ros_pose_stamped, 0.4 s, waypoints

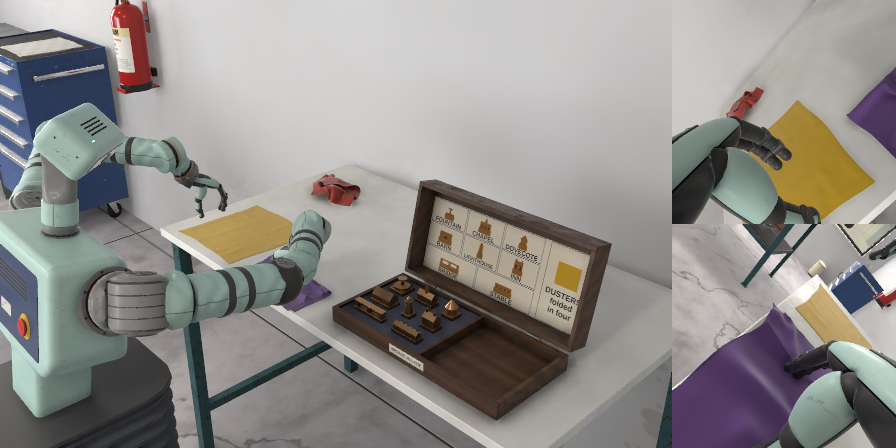R 595 38 11, 0 2 -100, 0 100 2, 81, tips 13 -8 103, 18 89 104, 3 93 105. L 543 267 147, 0 0 -100, -100 1 0, 49, tips 12 -9 105, 18 -70 106, 3 -70 106. Base. Camera -373 -1291 953, 59 68 -43, 75 -66 -3
right_pose: {position: {x: 0.5950, y: 0.0384, z: 0.0114}, orientation: {x: -0.001, y: -1.000, z: -0.009, w: 0.001}}
right_gripper: {position: 0.0806}
right_thumb: {thumb_x: 0.0131, thumb_y: -0.0080, thumb_z: 0.1030}
right_index: {index_x: 0.0178, index_y: 0.0887, index_z: 0.1044}
right_middle: {middle_x: 0.0030, middle_y: 0.0926, middle_z: 0.1049}
left_pose: {position: {x: 0.5426, y: 0.2675, z: 0.1470}, orientation: {x: 0.704, y: -0.710, z: 0.002, w: 0.000}}
left_gripper: {position: 0.0487}
left_thumb: {thumb_x: 0.0125, thumb_y: -0.0087, thumb_z: 0.1046}
left_index: {index_x: 0.0178, index_y: -0.0701, index_z: 0.1055}
left_middle: {middle_x: 0.0033, middle_y: -0.0700, middle_z: 0.1055}
base: {forward: 0.0000, left: 0.0000, turn_left: 0.000}

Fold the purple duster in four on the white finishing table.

right_pose: {position: {x: 0.5953, y: 0.0380, z: 0.0091}, orientation: {x: -0.002, y: -1.000, z: -0.007, w: 0.002}}
right_gripper: {position: 0.0803}
right_thumb: {thumb_x: 0.0140, thumb_y: -0.0060, thumb_z: 0.1031}
right_index: {index_x: 0.0178, index_y: 0.0883, index_z: 0.1050}
right_middle: {middle_x: 0.0039, middle_y: 0.0850, middle_z: 0.1060}
left_pose: {position: {x: 0.5424, y: 0.2676, z: 0.1470}, orientation: {x: 0.704, y: -0.710, z: 0.003, w: -0.002}}
left_gripper: {position: 0.0486}
left_thumb: {thumb_x: 0.0126, thumb_y: -0.0092, thumb_z: 0.1045}
left_index: {index_x: 0.0177, index_y: -0.0703, index_z: 0.1055}
left_middle: {middle_x: 0.0034, middle_y: -0.0699, middle_z: 0.1056}
base: {forward: -0.0004, left: 0.0000, turn_left: 0.000}
